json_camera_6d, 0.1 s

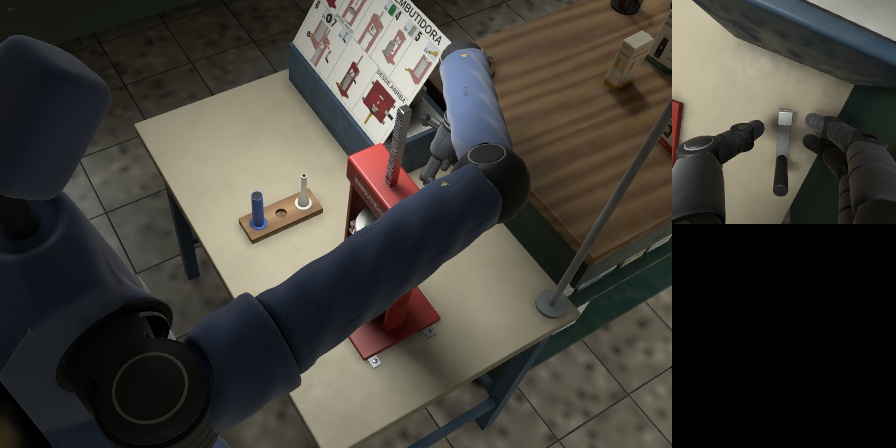R 249 -113 1698, -6 58 81, 68 -57 46, 52, tips 0 -37 176, 15 37 178, -15 37 178. Base. Camera 1387, 5 -58 -81
{"arm": {"position": [0.249, -0.113, 1.698], "rotation": [-0.734, -0.579, 0.355, 0.677, -0.574, 0.461], "gripper": 0.052, "thumb": [0.000, -0.037, 0.176], "index": [0.015, 0.037, 0.178], "middle": [-0.015, 0.037, 0.178]}, "base": [0.000, 0.000, 0.000]}

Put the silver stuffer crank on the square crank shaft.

{"arm": {"position": [0.250, -0.094, 1.724], "rotation": [-0.734, -0.578, 0.357, 0.676, -0.576, 0.459], "gripper": 0.049, "thumb": [0.000, -0.033, 0.175], "index": [0.015, 0.033, 0.178], "middle": [-0.015, 0.033, 0.177]}, "base": [0.000, 0.000, 0.000]}
